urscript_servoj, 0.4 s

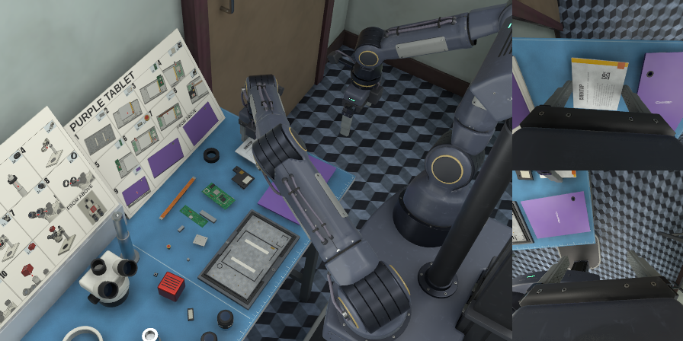R joints 1 -1 6 122 -23 62 17, 322 -240 1012, 0 0 -100, 0 -100 0, 110. L joints -27 80 16 48 -36 69 -44, 542 -146 834, 0 0 -100, -100 7 0, 92. Torso joints 513. Base. Camera -15 768 2161, 31 -51 -80, -84 -55 2
servoj([0.0208, -0.0150, 0.1128, 2.1370, -0.3942, 1.0866, 0.2898]) # right
rq_move(0) # right
servoj([-0.4770, 1.3925, 0.2878, 0.8454, -0.6234, 1.1962, -0.7675]) # left
rq_move(41) # left
set_torso([0.513])
set_base([0.000, 0.000, 0.0000])

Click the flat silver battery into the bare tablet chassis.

servoj([-0.3953, 1.1376, 0.2791, 1.2440, -0.6365, 1.0705, -0.6881]) # left
rq_move(55) # left
set_base([0.000, 0.000, -0.0002])
